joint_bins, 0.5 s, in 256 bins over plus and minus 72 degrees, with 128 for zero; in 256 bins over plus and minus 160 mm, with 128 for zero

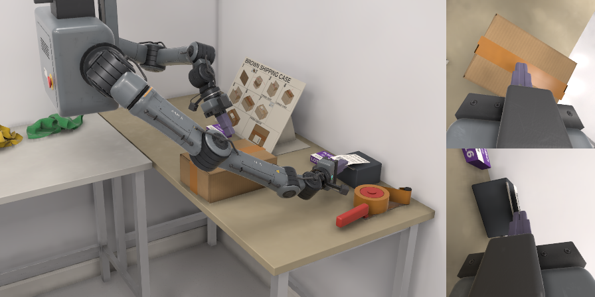R joints 44 25 -54 33 10 33 -36, 782 -294 89, 91 42 0, 0 0 100, 0. L joints 64 18 -69 105 -71 -30 96, 460 -96 183, 26 -51 -82, -89 -46 0, 0. Torso joints 483. Base. Camera -342 -1811 972, 38 83 -41, 91 -41 1

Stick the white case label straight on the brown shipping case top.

117 156 121 182 138 100 138 1 128 128 128 128 128 128 128 0 128 128 128 128
